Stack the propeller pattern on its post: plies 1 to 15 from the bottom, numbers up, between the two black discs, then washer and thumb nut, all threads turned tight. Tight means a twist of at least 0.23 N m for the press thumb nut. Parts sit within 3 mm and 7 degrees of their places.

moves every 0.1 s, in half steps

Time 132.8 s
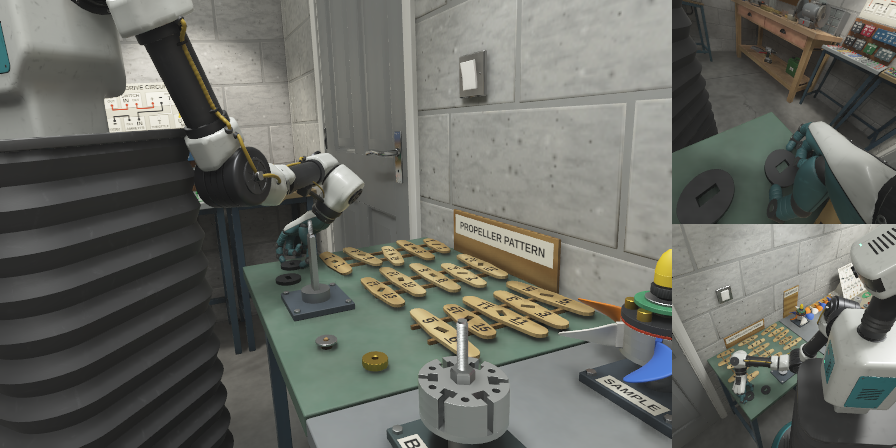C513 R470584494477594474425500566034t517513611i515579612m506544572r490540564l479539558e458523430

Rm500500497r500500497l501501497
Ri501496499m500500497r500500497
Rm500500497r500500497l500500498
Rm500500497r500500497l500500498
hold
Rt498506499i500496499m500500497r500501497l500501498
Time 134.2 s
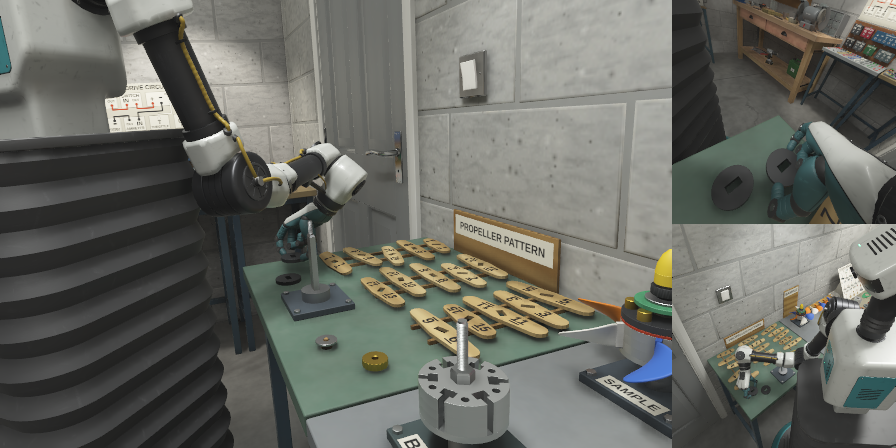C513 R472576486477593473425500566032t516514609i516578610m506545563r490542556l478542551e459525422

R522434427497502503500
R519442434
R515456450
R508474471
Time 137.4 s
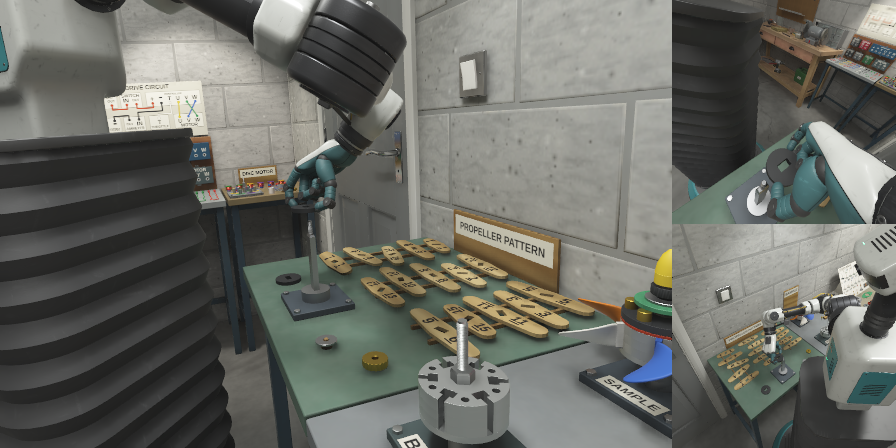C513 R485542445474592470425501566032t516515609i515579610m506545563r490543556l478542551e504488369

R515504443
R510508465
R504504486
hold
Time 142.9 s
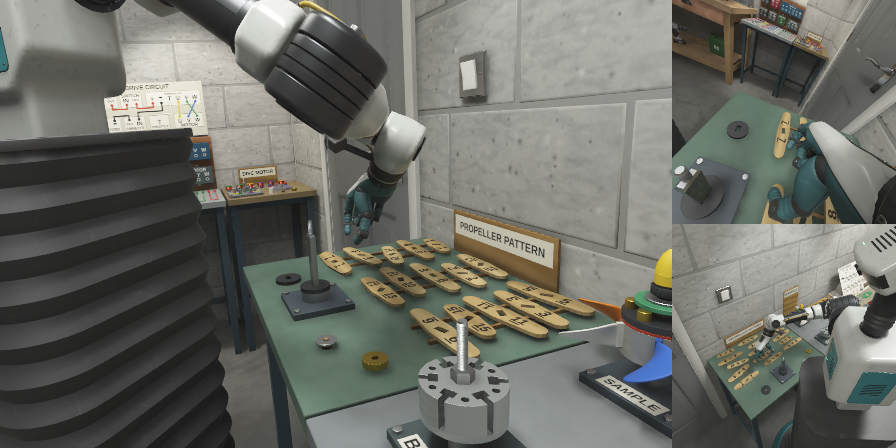C513 R505559458473596494478500598039t515509616i515584616m506543574r490540566l479539560e499492365

hold
R497498501
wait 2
Rt500498502i500503503m500500504
Rt501492506i503511507m499505523
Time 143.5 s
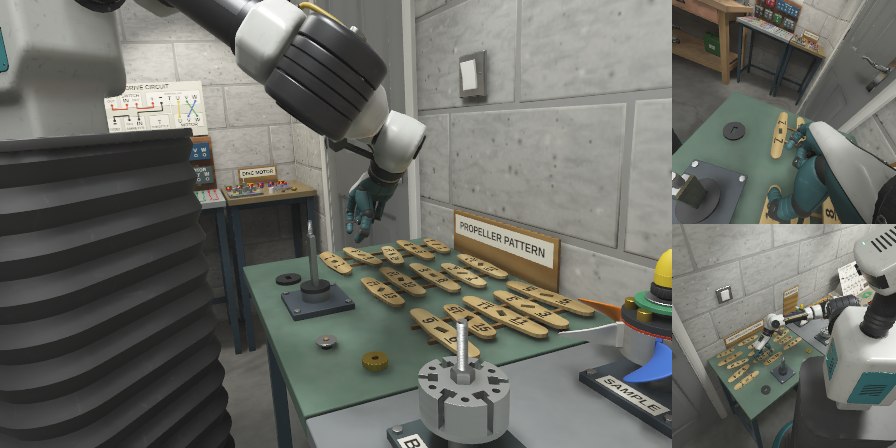C513 R506559459473596494481500598040t515509616i515585617m506543575r490540566l479539560e499493366

Rt500485508i504514508m499529544
Rt496483505i505517504m500554544
Rt500488501i506510501m501552526
Rt500493499i505505500m501537507
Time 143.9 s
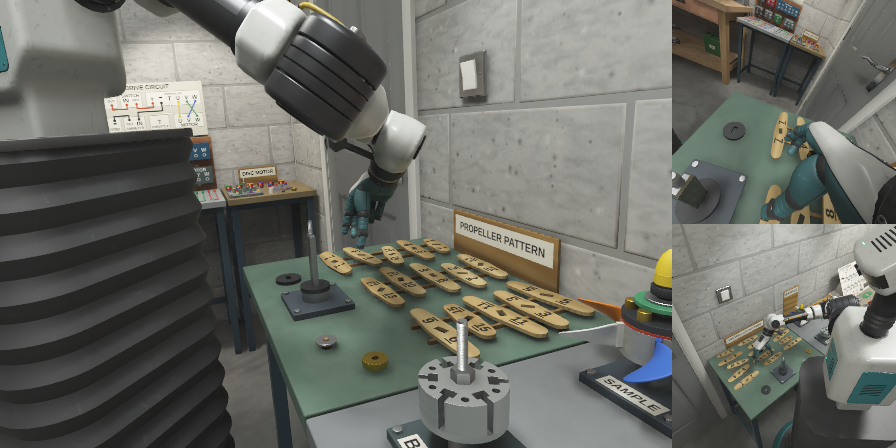C513 R506559459473596494481500598092t513491624i521605624m505590625r490540566l479539560e499493366

Ri503501500m501516500
hold
hold
hold
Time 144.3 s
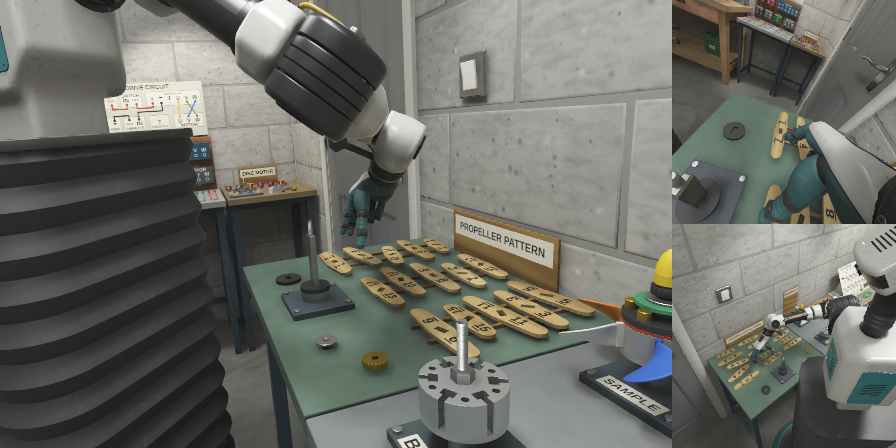C513 R506559459473596494481500598096t515488623i524603625m506606625r490540566l479539560e499493366

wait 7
R512502518501508498500t500504501i500499500m500497500
R529504534502518496500t500517502i500489500m500488500
R542508550500530494500m500488500
R547508554499536493500t500514500m500488500
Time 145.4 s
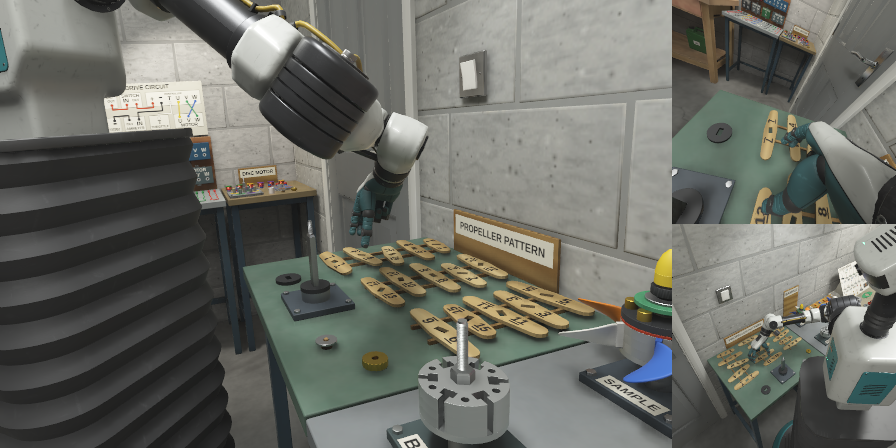C513 R511560464475597498491500600079t515501625i523593626m506596625r490540566l479539560e496499369

R544510555499540493500t500510500i500492499m500488500
R542508550499542491500t500512500i500488500m500488500
R538508544499542491500t500513500i500488500m500488500
R535506541499542491500t500511500i500488500m500488500
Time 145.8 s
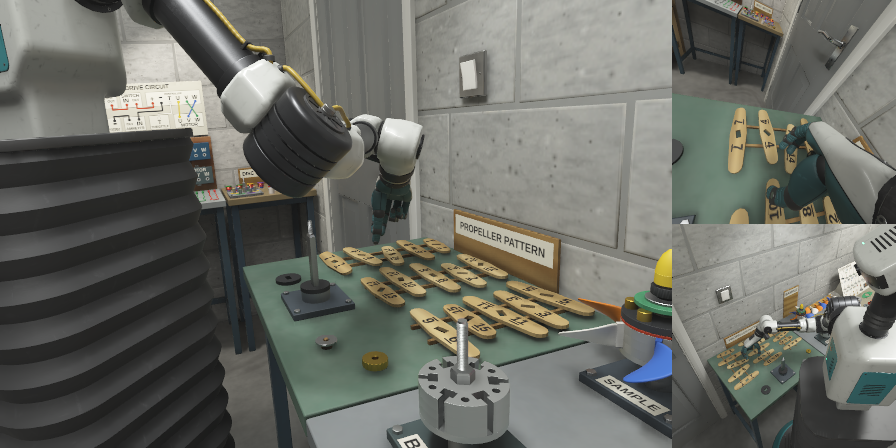C513 R520562474479598503518501598052t515515625i523581625m506582625r490540566l479539560e489510378

R532508537499542491500t501500500i500499500m500499500
R530508536498542490500t501504499i500497499m500497499r500500499l500500499
R530508536497542492500t500498500i500499500m500499500r499500500l501500500
R529506538497542492500t500504500i500496500m500496500l500500499
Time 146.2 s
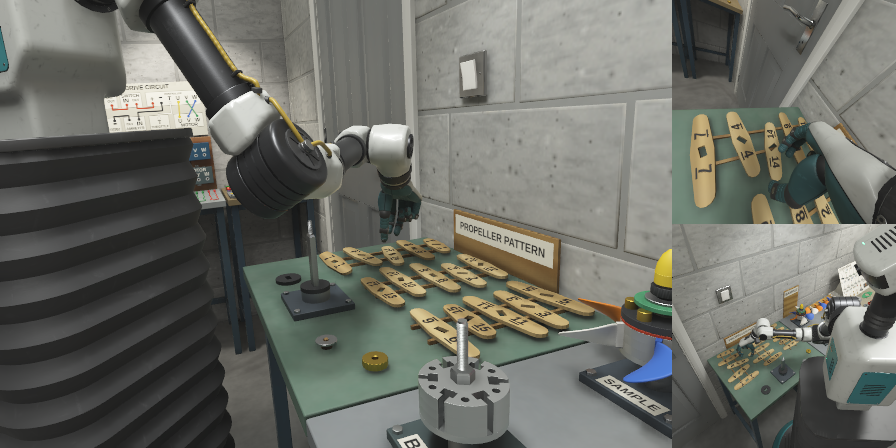C513 R527564481485599507545500589042t515520624i523576625m506576625r490540565l479539559e481517388

R530508536495542491500i500497500m500497500r500500501l500500501
R529510538494540493500t500502500i500499500m500499500
R533512540494540493500t500506499i500497500m500497500r500500499l500500499
R535512541494542493500t500502499i501500500m500499500r500499500l501500500
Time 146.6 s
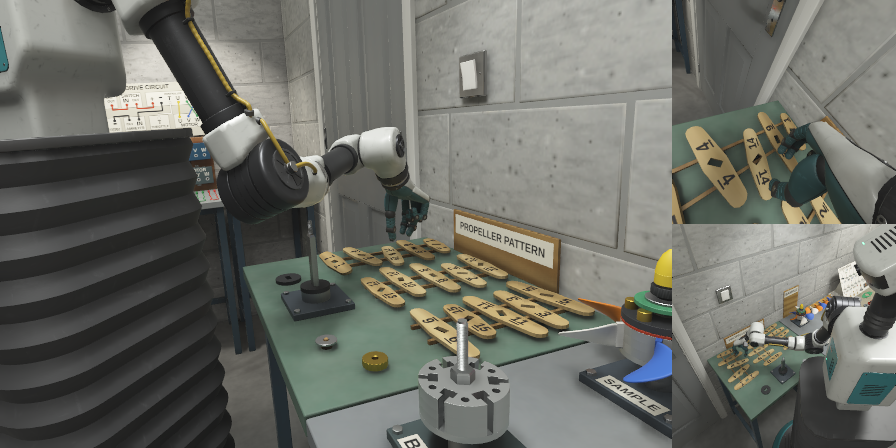C513 R533566488491599507568501574036t515522624i523573625m506574625r490540566l478539560e474522402

R536512543494542493500t500505499i500498500m500497500r500500499l501500499
R537514546494542493500t500497500m500499500r500500501l500500501
R541516547493542495500t500497501
R541518547493542495500
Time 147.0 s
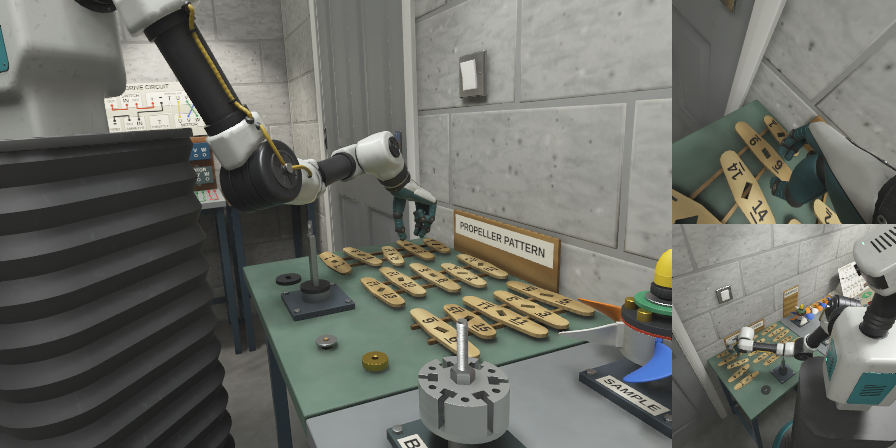C513 R541570497496600505586501552034t515523624i523572625m506571625r490540566l479539560e471522419

R542520550493542495500
R540520549493540495500
R531514539494534498500
R522510526494526498500
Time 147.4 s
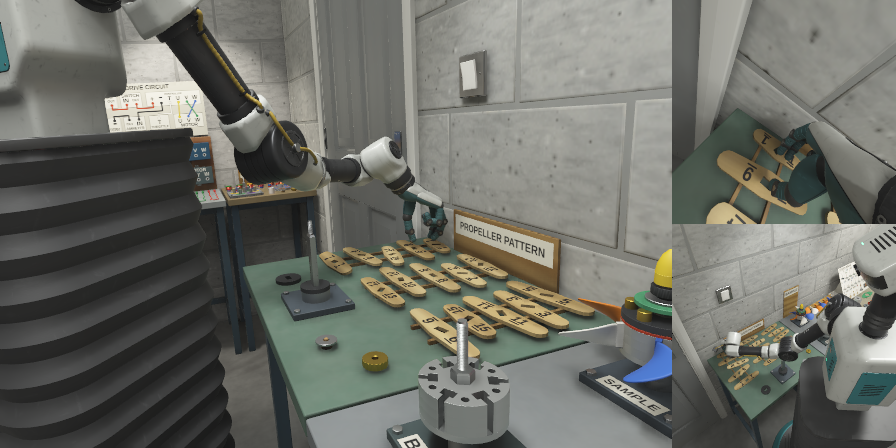C513 R549574506499600501596501528035t515522625i523572625m506571625r490540566l478539560e473513439

R511504511
R503500503499506497500
hold
hold
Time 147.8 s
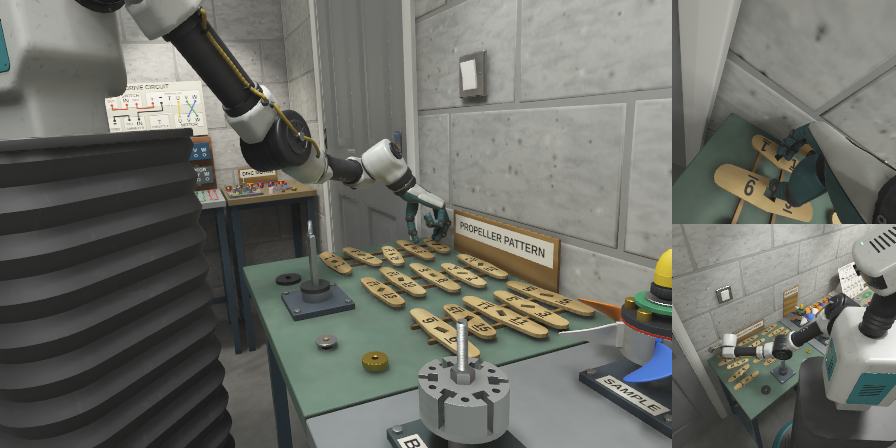C513 R551575508500600500598500521035t515522625i523572625m506571625r490540566l478539560e474510443

hold
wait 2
R496494498
R494492498
hold
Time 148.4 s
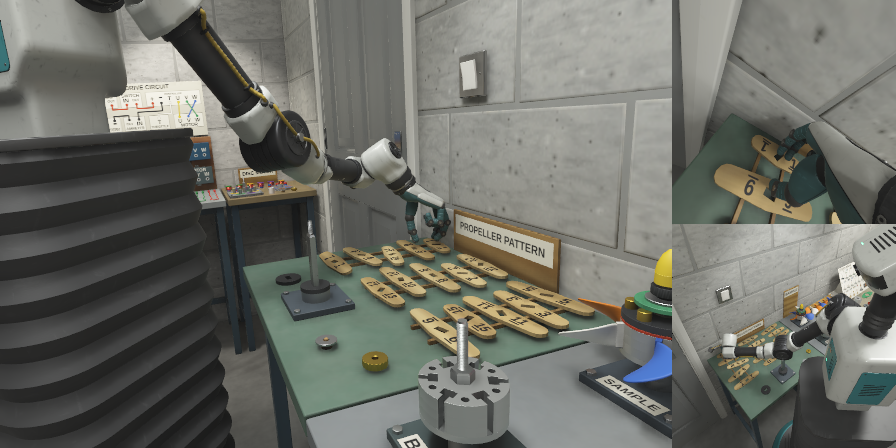C513 R551575508500600500598500521035t515522625i523572625m506571625r490540566l478539560e474510443

hold
hold
R497504497t500498500i500502500m500502500
R498510495
R498514495m500502500
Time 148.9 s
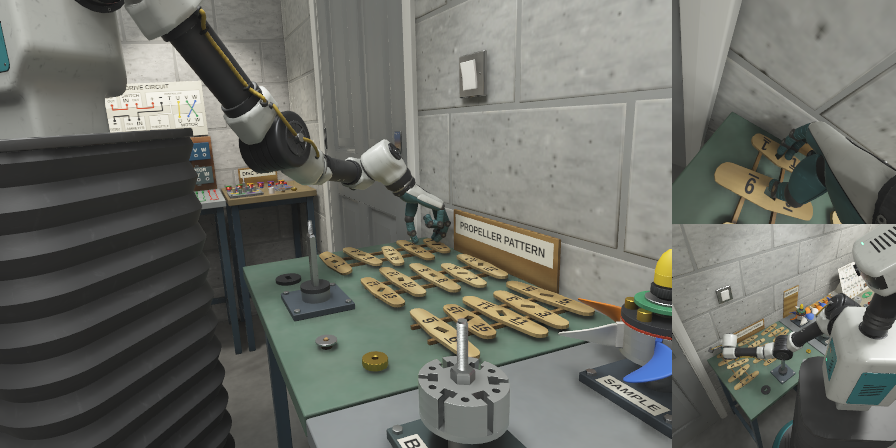C513 R550576507500600500598500521037t515520625i523573625m506573625r490540566l478539560e474511443

R499512497
R498508499
R494506498
R489506495
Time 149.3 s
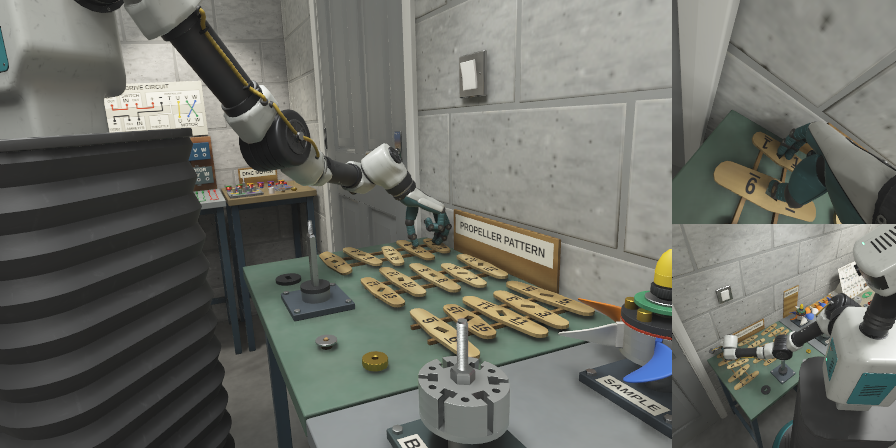C513 R551577507501600500598499521038t515520625i523573625m506573625r490540566l478539560e474510443

R483506495i501502501m500501501
R479506493
R476506494
R475506492i500498500
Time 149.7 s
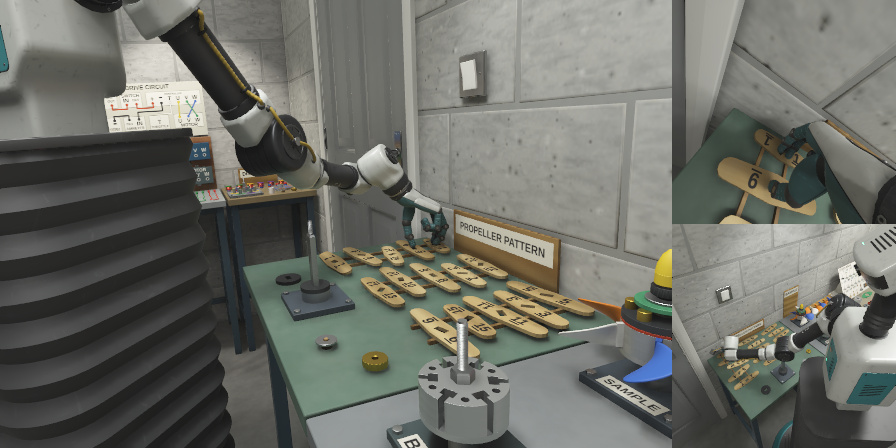C513 R548577507501600500598499521041t515520624i524576626m506575625r490540566l478539560e472512441

R475506492i500497500
R482504492m500499500
R489502495i500497500
R494494498
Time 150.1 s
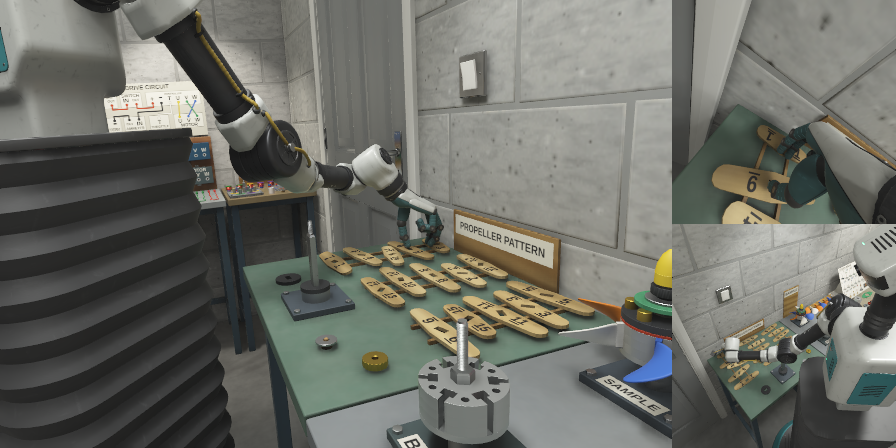C513 R546577506501600500598499521039t515520624i524574626m506574626r490540566l478539560e470514440

R496488498i499499500
R496486498
R496488498i500501500
hold
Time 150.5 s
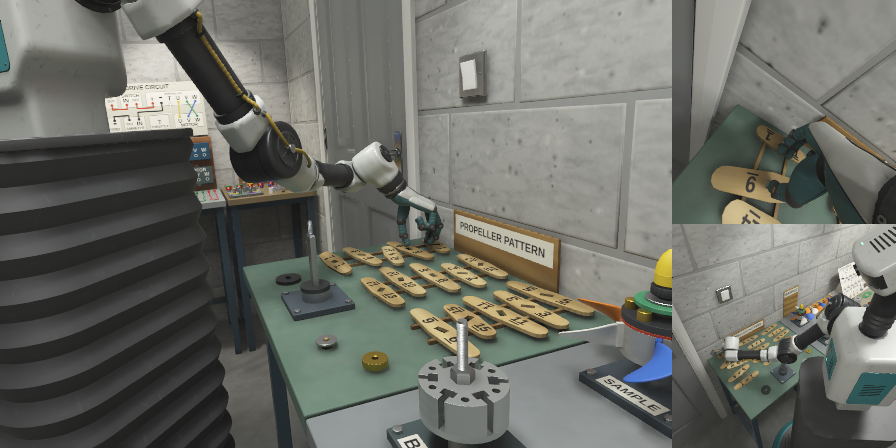C513 R545576506500600500598500521039t515520625i523573626m506574626r490540566l478539560e470514439

hold
hold
R503488503504500506500t500501500i500498500m500499500
R508478508509500510500t500506499i499496499m500497499r500500499l501500499
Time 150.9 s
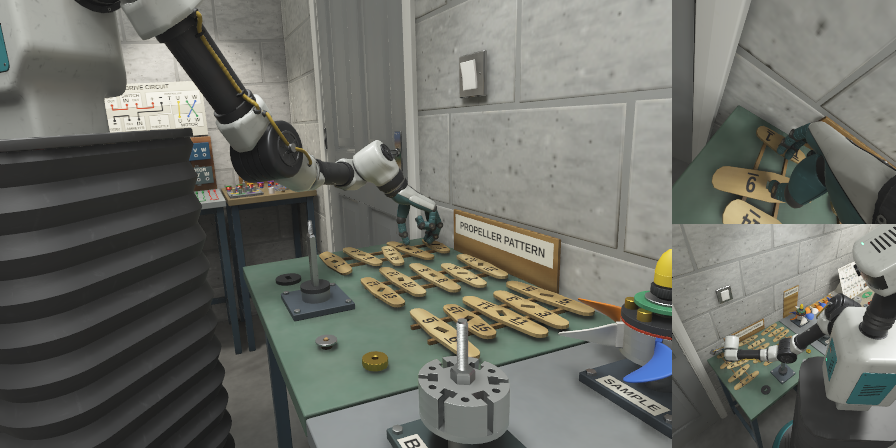C513 R546575507498600501598502521038t515520625i524572626m506573625r490540566l478539560e471514439

R515474511515500517500t500501500i500498500m500499500r500500499l501500500
R515480511518500520500t500501500m500499500r500501500
R514490512516498520500i500501500r500500501
R512500512511498515500
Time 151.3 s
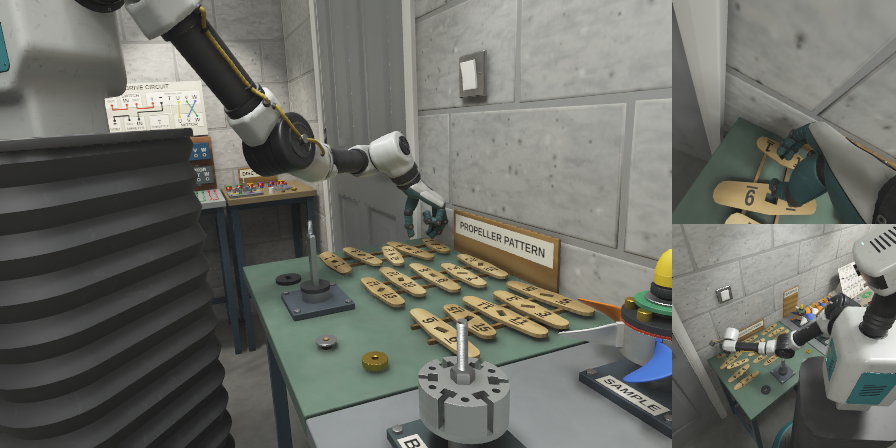C513 R548572509485598511597512523035t515522624i524571625m506572625r490540566l479539560e476512439

R506504507507500509500
R503500503
hold
hold
hold
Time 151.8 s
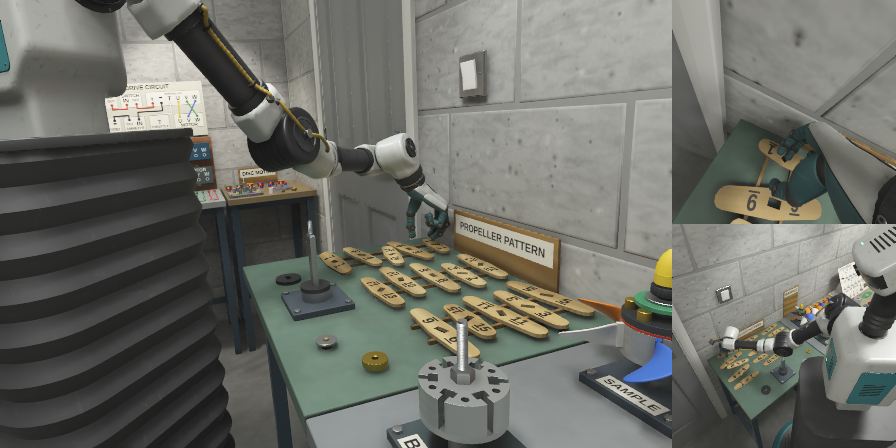C513 R549573510482598513596514522035t515522624i523571625m506572625r490540566l479539560e478510441

R496504498
R496512498500498500500
R496514498
R498510499
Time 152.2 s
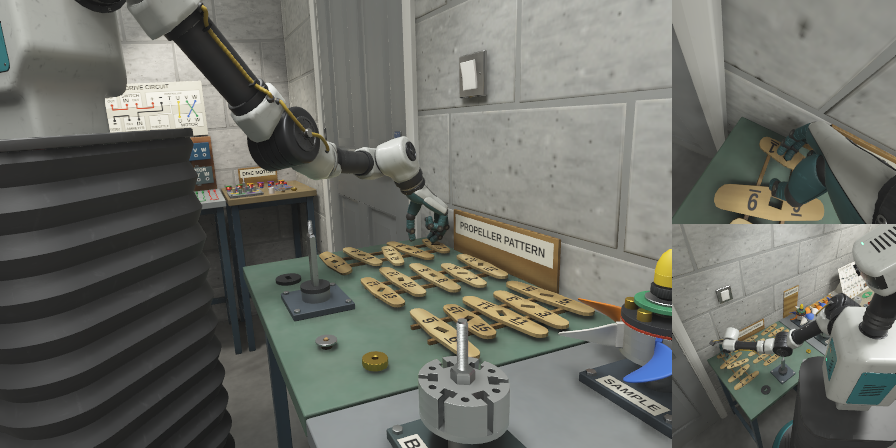C513 R549576510482598513596514523035t515522624i523571625m506572625r490540566l479539560e478509441

R498506499
R496504498
R489504495
R481504494m500502501
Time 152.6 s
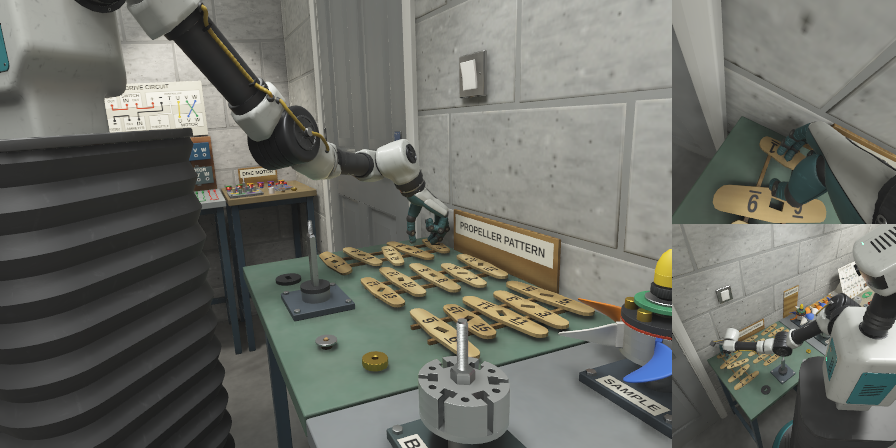C513 R549576510483598513596514523034t515522624i523571625m506571625r490540566l479539560e478509441

R475504492
R473504491
R479502493
R486500496
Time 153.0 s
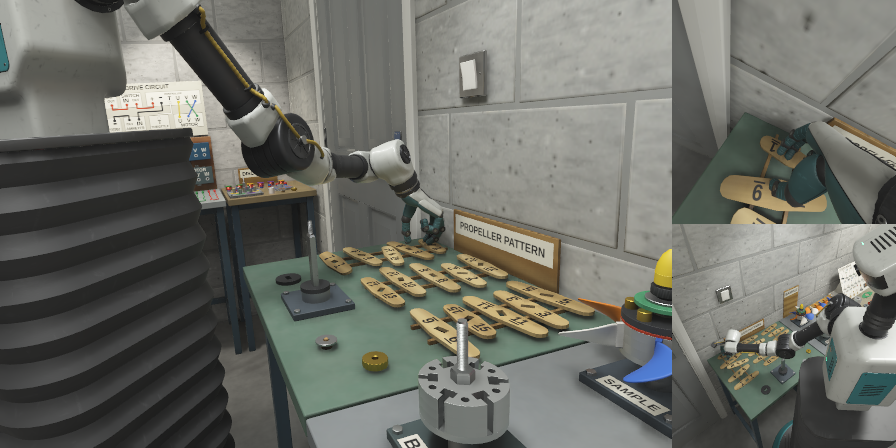C513 R546576509483598513596513523035t515522624i523571625m506573625r490540566l479539560e476512439

R493494497
R493486497m500499501
R494486498
R498486499m500499500
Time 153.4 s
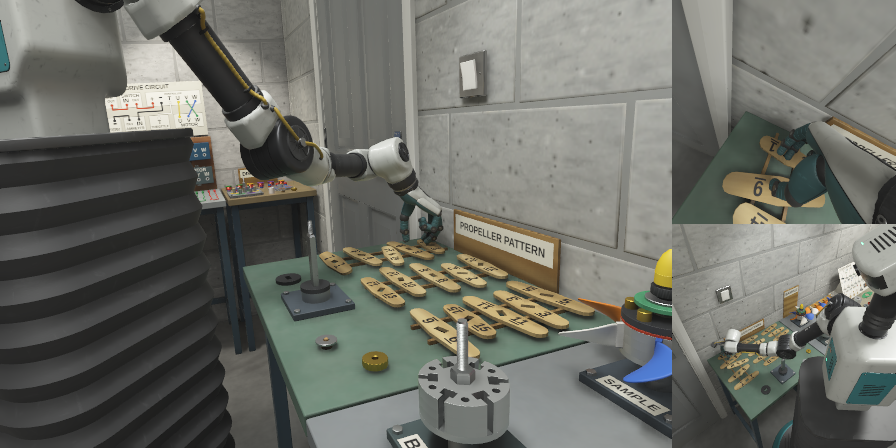C513 R545575509482598513596514523035t515522624i523571625m506572626r490540566l479539560e475513438

hold
hold
hold
R498488499t500498500i500502500m500502499
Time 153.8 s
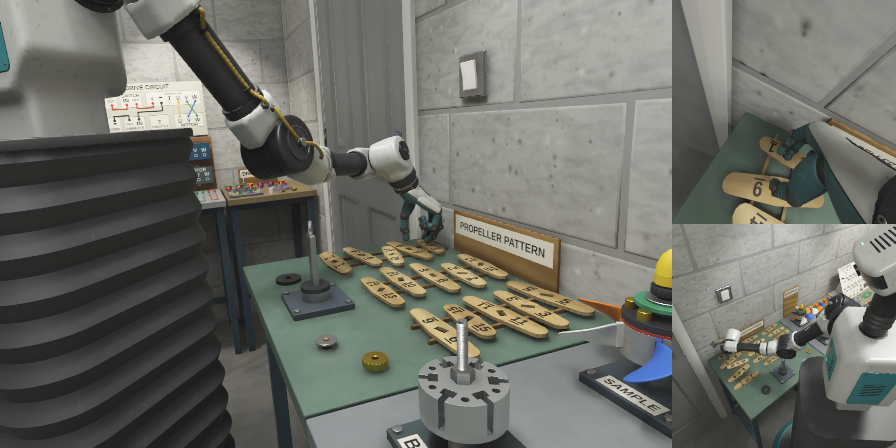C513 R545574509482598513596514523035t515522624i523571625m506572626r490540566l479539560e475513438

R501482498
R505484498m500501500
R505494498500498500500
R504498500
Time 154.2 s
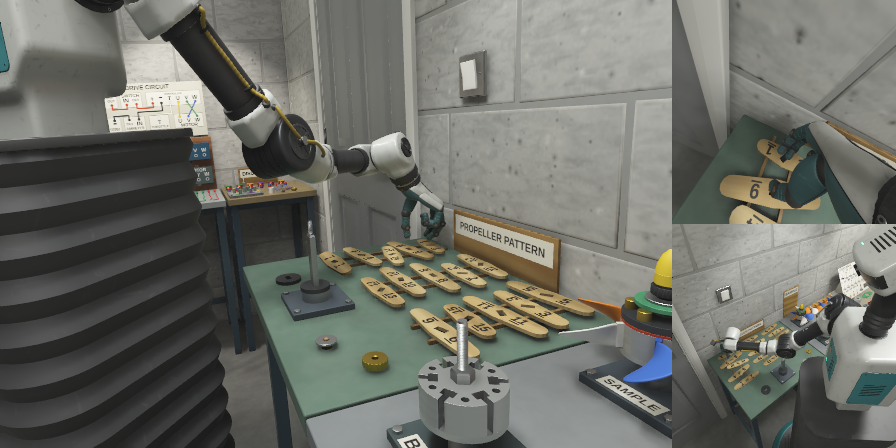C513 R546573509482598513596514524038t515520624i523573625m506573625r490540566l479539560e476512438

R501500498
R498498499
hold
hold
R496504498
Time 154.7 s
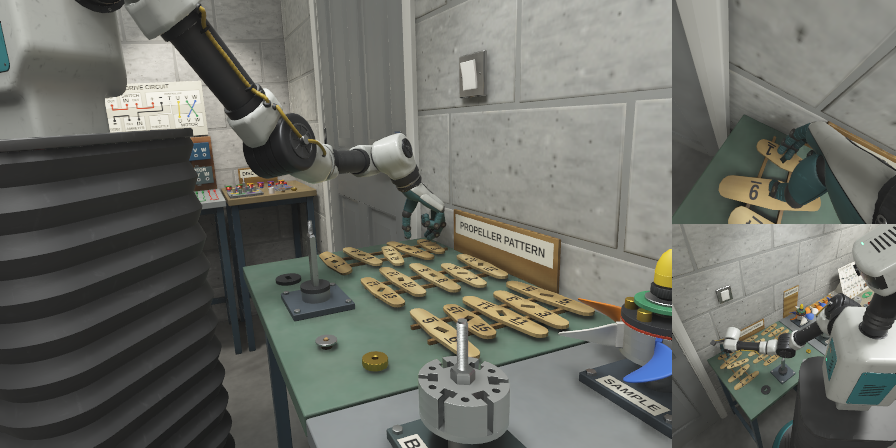C513 R547573509482598513596514524038t515520624i523573625m506573625r490540566l479539560e476512438

R496512498
R497514497
R498510499501498498500
R498508499
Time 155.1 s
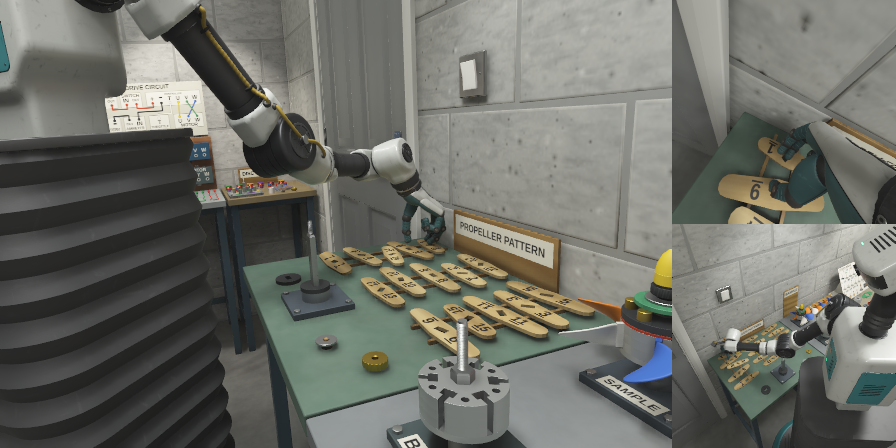C513 R547576509482598513596514525038t515520624i523573625m506573625r490540566l479539560e476512438

R497506501
R495502507
R492502514
R490500520m500502500
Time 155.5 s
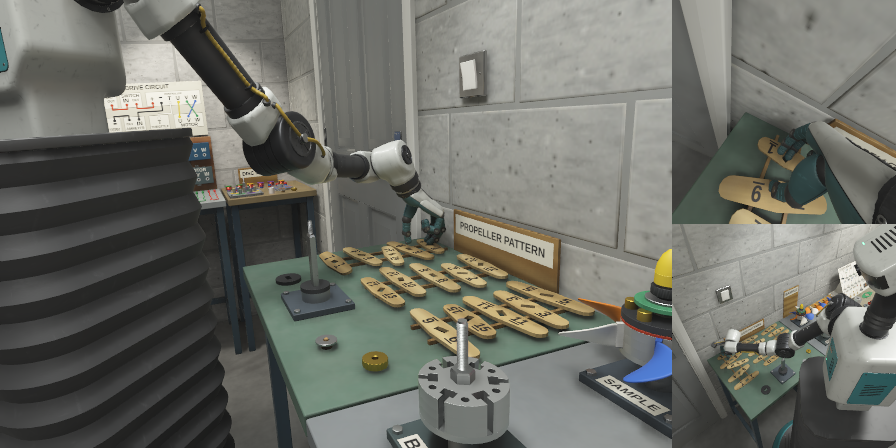C513 R547577510483598513596513525037t515520624i523572625m506572625r490540566l479539560e476511440

R490500524
R490500524i501501501
R490500520
R491500511i501502501
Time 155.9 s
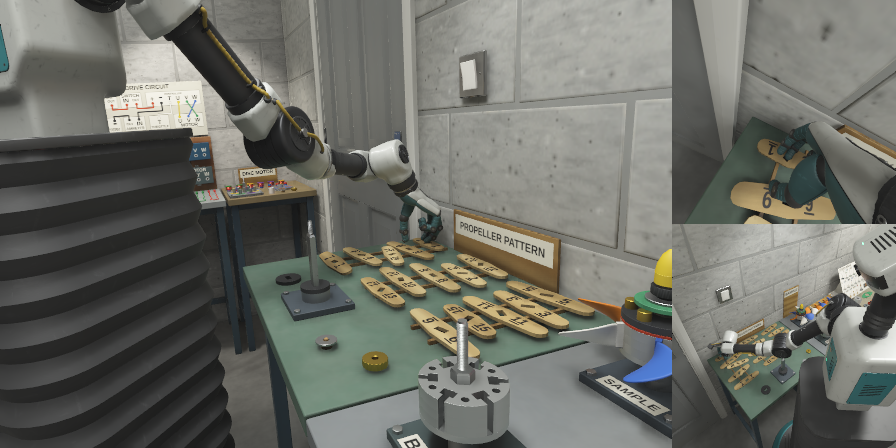C513 R546577514483598513596513525037t515520624i524572625m506573625r490540566l479539560e476509444

R494496504m501502501
R495490502
R498484499500500500500
R505486493498500495500
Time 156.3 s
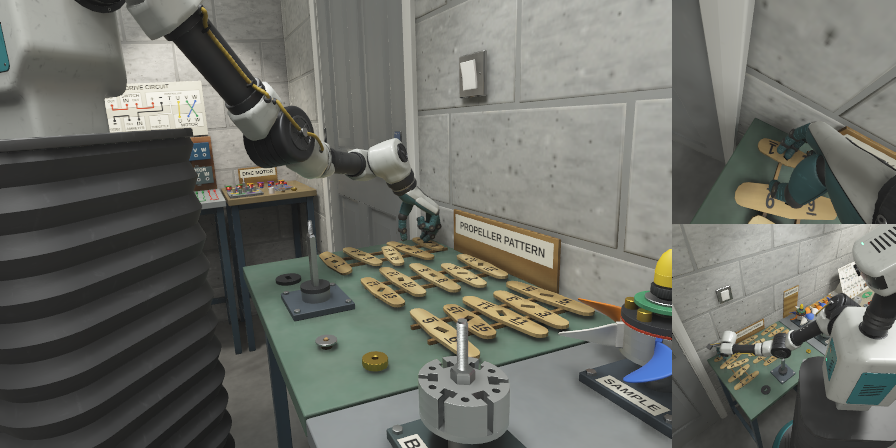C513 R545576515483598513596514525039t515520624i524574626m507575626r490540566l479539560e476509444

R513492484496500488500i499500499m499499499
R520498478496500479500
R527500472496500474500
R525502476495500476500
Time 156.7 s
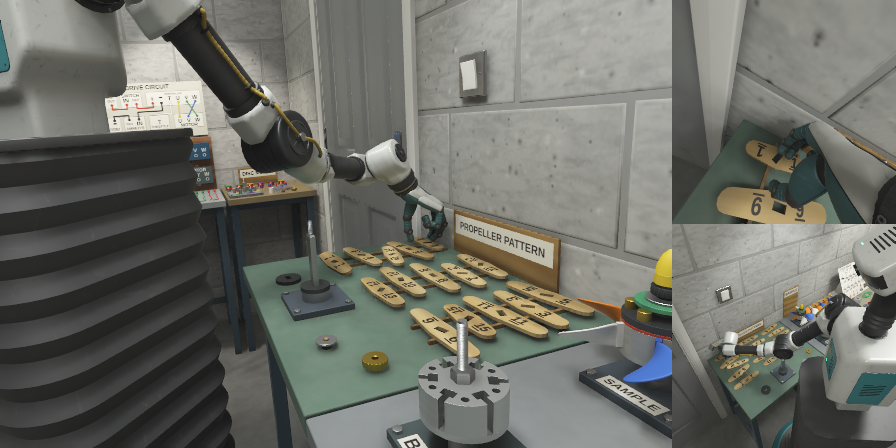C513 R549575512492599511597505525039t515520624i523574625m506574625r490540566l479539560e475511442

R518502482496500483500
R508498490498500490500
R502496494
hold
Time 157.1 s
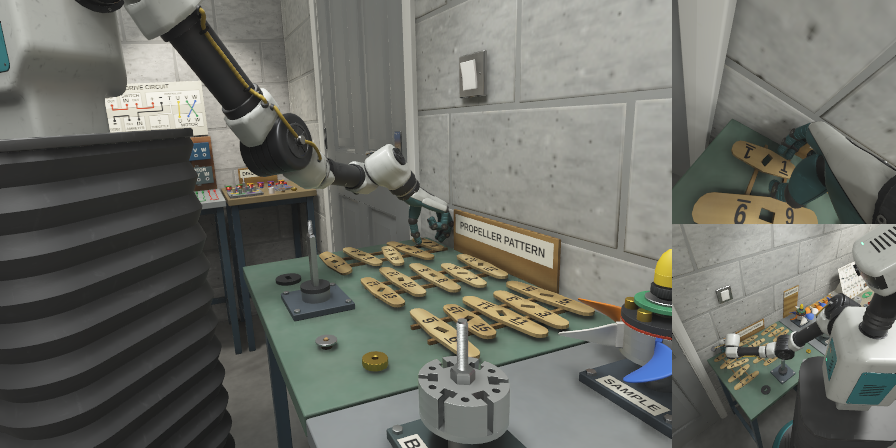C513 R553576509502600508597496525039t515520624i523574625m506574625r490540566l479539560e475512440

hold
R498496499
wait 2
R486476503501496503500
R474460506503492508500m500500501
R464460513504488517500
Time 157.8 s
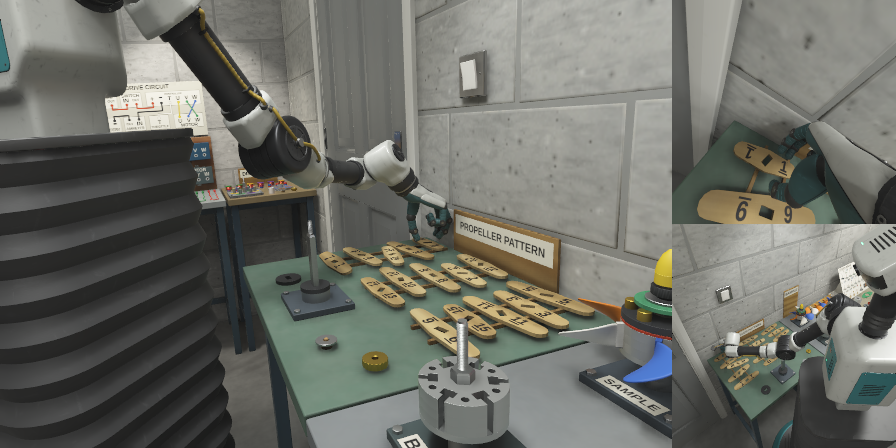C513 R551573510500600509596498527039t515520624i523574625m506574625r490540566l479539560e474513438

R464480519503484525500
R475498524504484526500
R486512522504488521500
R495512513501496513500
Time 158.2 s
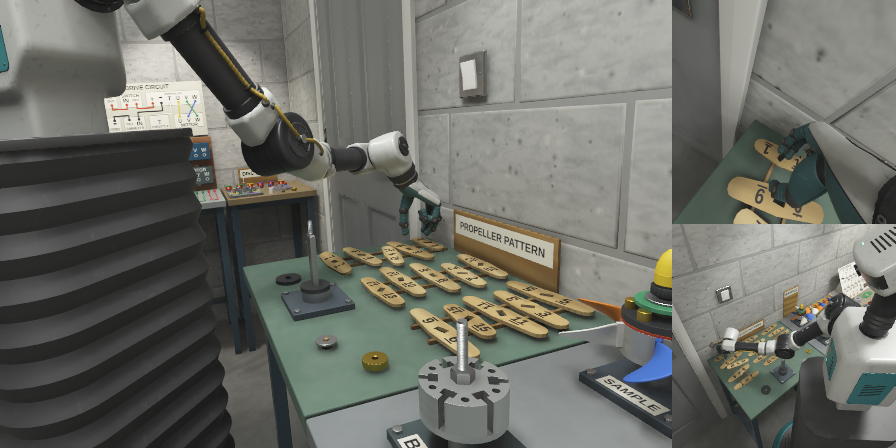C513 R545572514484598511593511536039t515520624i523574625m506573626r490540566l479539560e476511440

R496506505
hold
hold
hold
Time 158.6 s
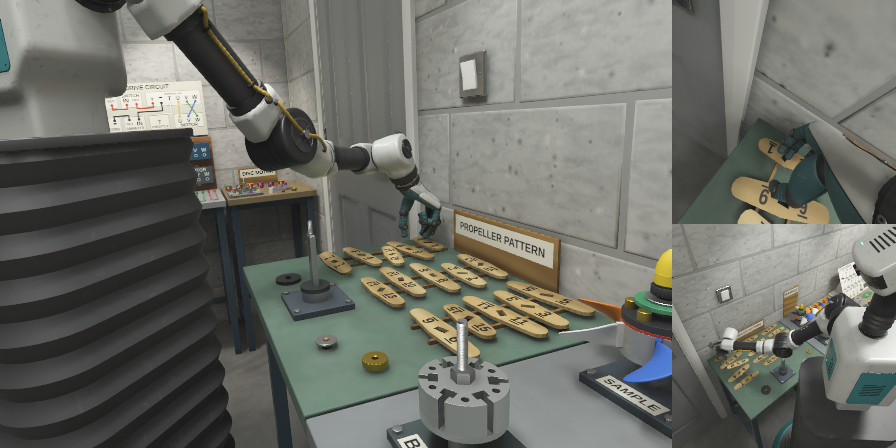C513 R545573514481598510592514536039t515520624i523574625m506573626r490540566l479539560e477510442

hold
R498504499
R498510499502498501500
R496514498
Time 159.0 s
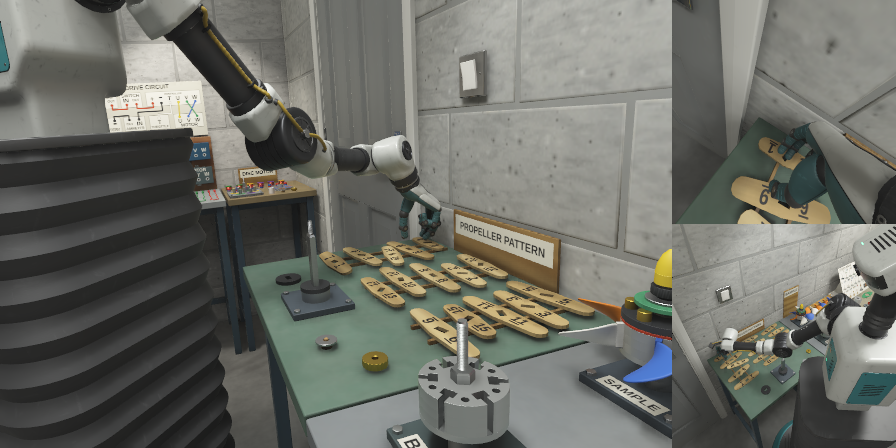C513 R545575514481598510592514536039t515520624i523574625m506573626r490540566l479539560e477509442

R498512499
R496508498
R496504498
R491502496
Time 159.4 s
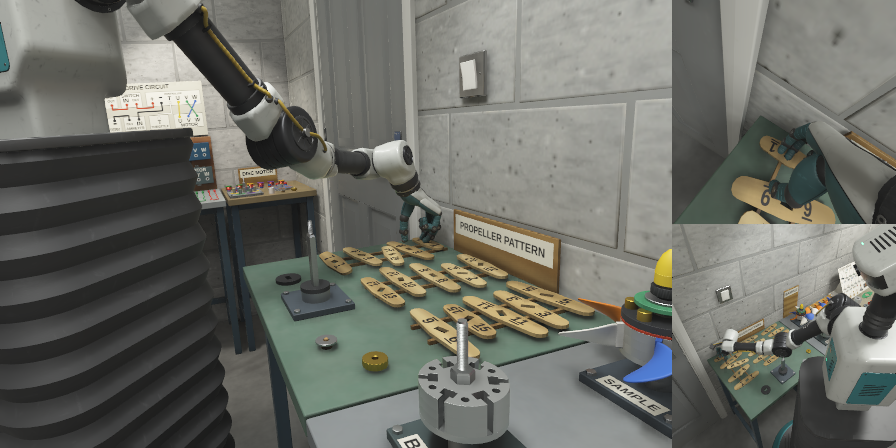C513 R545577514481598511592514537038t515520624i523574625m506573625r490540566l479539560e477509443

R485502494i500499501
R480502492
R480502492
R485500494i501500500m501500499
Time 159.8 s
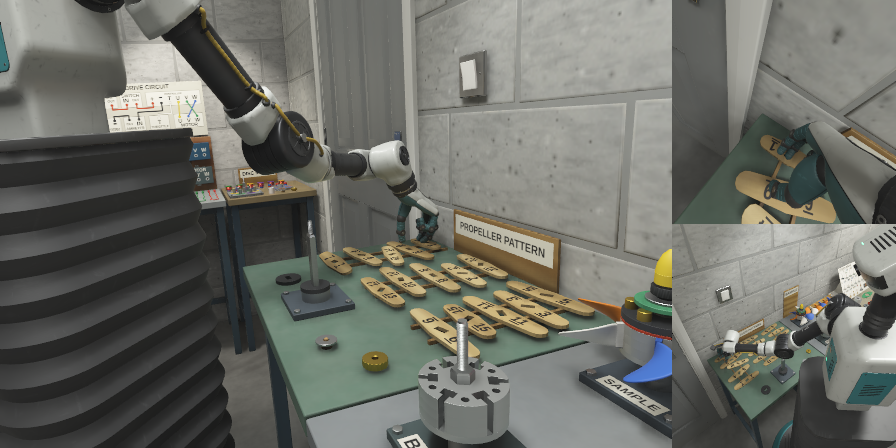C513 R543577514481598511592513537038t515520624i523573626m506574626r490540566l479539560e475511440

R491498496
R494490498
R499484497498500499500t500501500i500498500
R517484490498500490500i499500500m499498500
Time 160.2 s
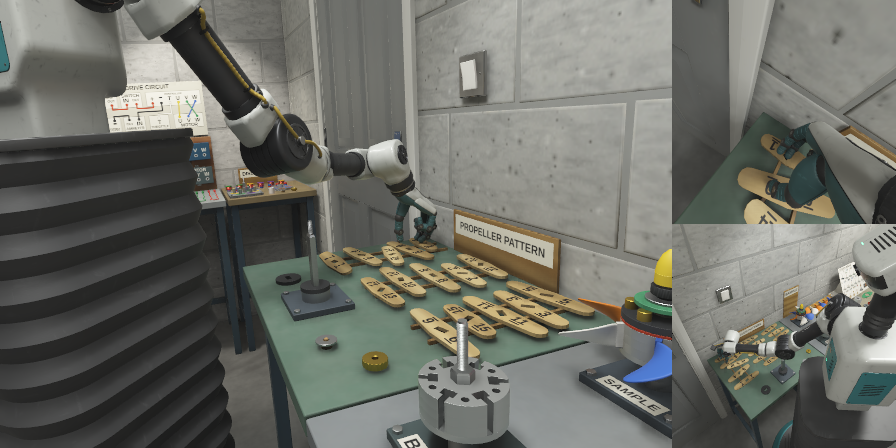C513 R542576513481598511592514537038t515520624i524572626m507574625r490540566l479539560e475512440

R534494482495500481500
R542500477495498476500
R538502481494498478500
R527498487498500484500
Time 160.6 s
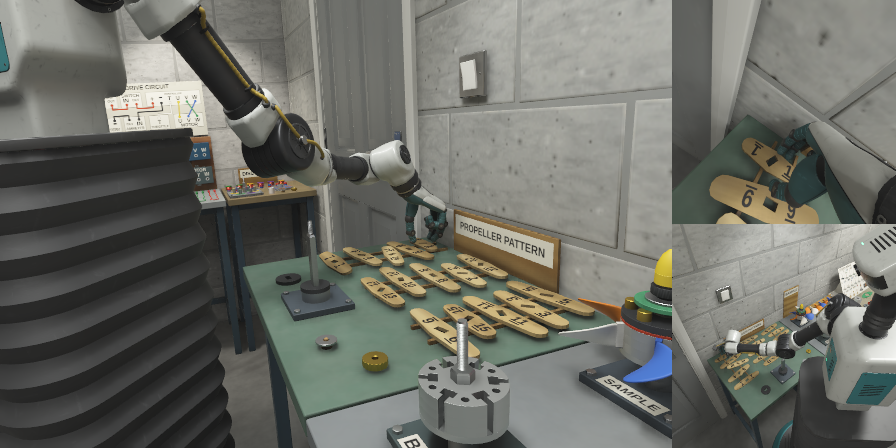C513 R550576510494600507593503537037t515521624i523573626m506572625r490540566l479539560e476512439

hold
R502496496
hold
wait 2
R495500502498508499500
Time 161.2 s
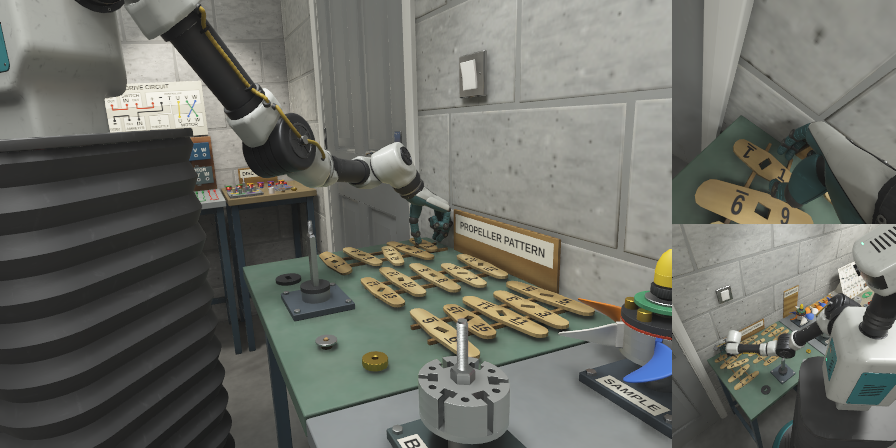C513 R552576509497600508593500537037t515521624i523573626m506572625r490540566l479539560e476512438

R492502503498516499500
R490504504500516500500
R493504501
R496506500
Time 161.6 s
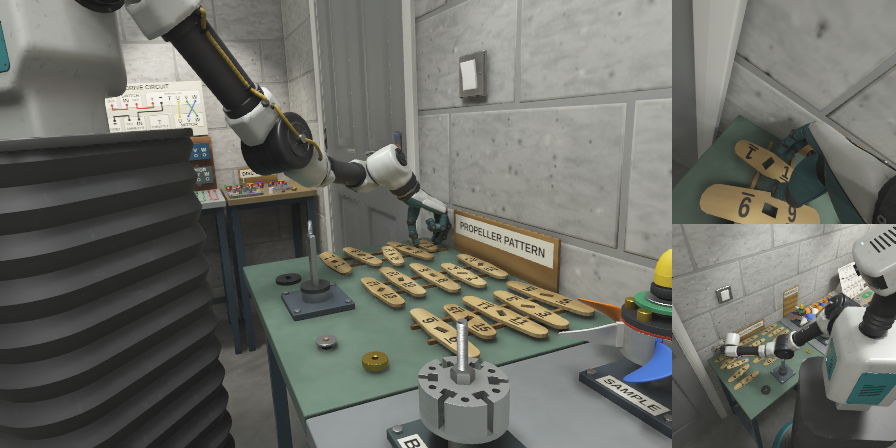C513 R551577510498600507596500529037t515521624i523573626m506572625r490540566l479539560e475511441

R499508497
R499508497
R498504499t500505500i500494500m500496501
R498502499
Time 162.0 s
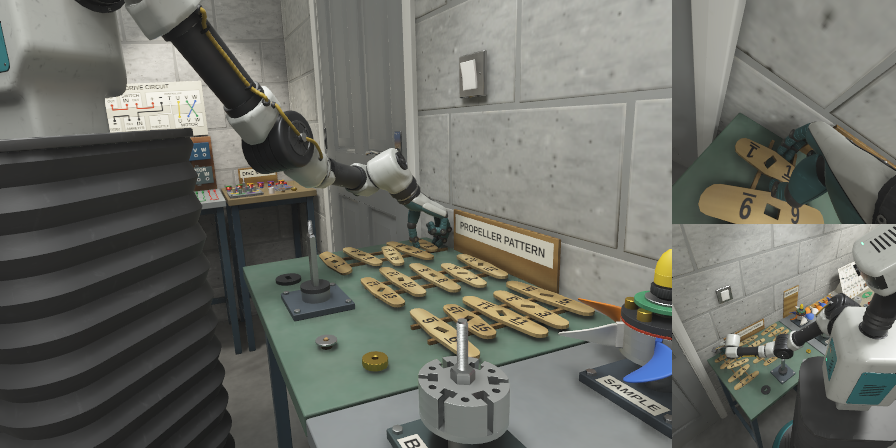C513 R551579509498600507596500529035t515522624i523572626m506572625r490540566l479539560e475511442

Ri500494500m500495500
Rt500499500i500499500m500494500
R496498498m500494500
Rt501508499i500494499m500497499r500500499l500500499
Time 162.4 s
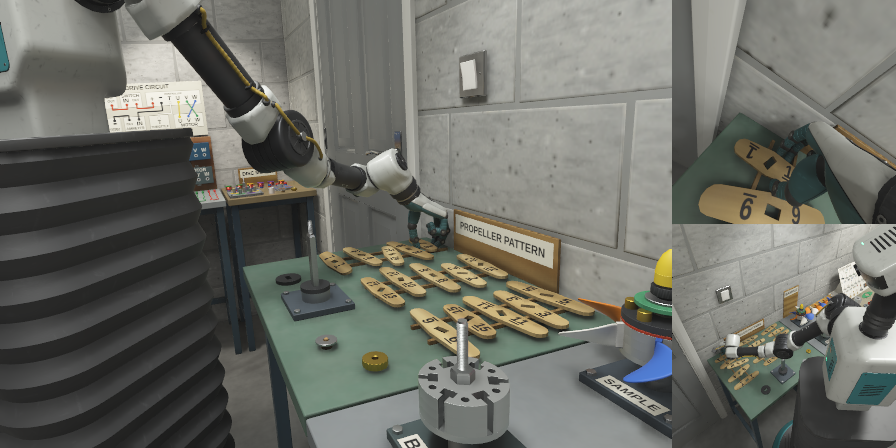C513 R551580509498600507596500529032t515522625i524569626m506567626r490540566l479539560e475510442

Rt501518496i499491497m500496497r500500497l500500497
R496498498t502524494i499489497m500494496
Rt502522494m500493497r500500497l501500497
R496494498500498500500i499489497m500492497r500500497l501501497
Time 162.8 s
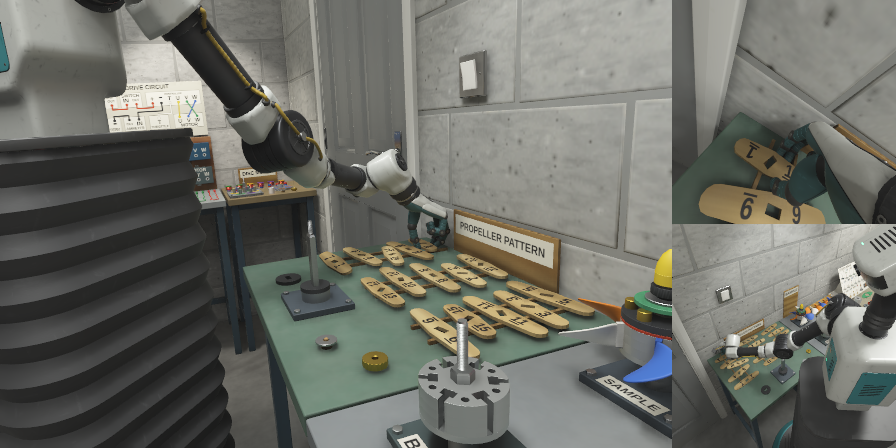C513 R551580509498600507596500529029t515524624i524568626m506567625r490540564l479539557e475511442

R493482495500494500500r500500497
R489468491500488500500i498488497r500500497l500500498
R477456482500478500500r500500497l500500498
R465450475500466500500
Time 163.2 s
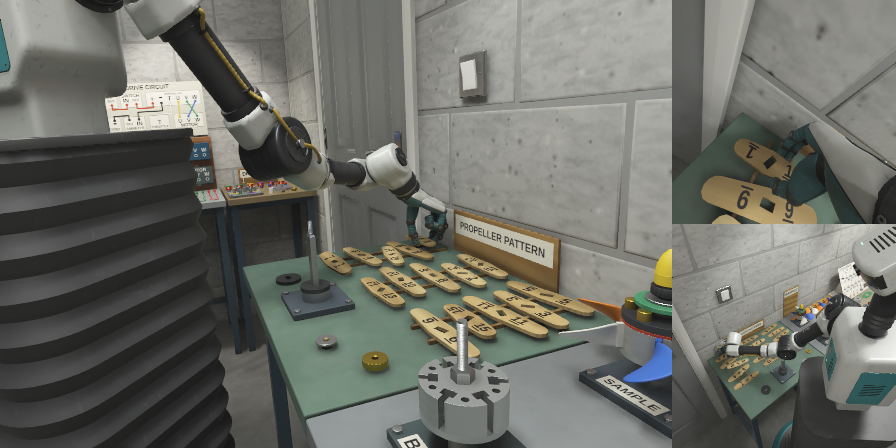C513 R550577508497600507594500534028t515524624i524568626m507567625r490540560l479540554e474514436

R460454472500460500500r500501497l500501498
R465460475500458500500
R471472481500458500500
R478480486500458500500i499488497r499501499l500501499
